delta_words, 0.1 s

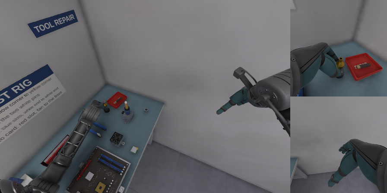R 315 364 283, -24 96 16, 78 9 61, 96, tips 15 -12 123, 21 106 124, 4 106 125, -13 107 122. L -279 666 505, 35 82 46, 80 0 -61, 10, tips 15 -28 124, 15 -64 126, 7 -43 74, -10 -40 66. Base. Camera 1526, 0 75 67, 100 0 0

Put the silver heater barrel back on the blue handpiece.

R right 0 L down 1 close 2t500498500i500503500m500500500r500500500
